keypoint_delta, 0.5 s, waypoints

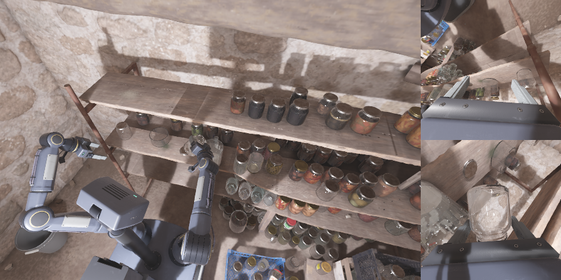R -61 794 677, -25 32 91, -70 -71 6, 88. L -576 822 640, 44 82 37, -65 0 76, 95. Camera 995, 0 75 66, 100 0 0

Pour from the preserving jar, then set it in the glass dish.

R491498508492484506496508493 L500499500
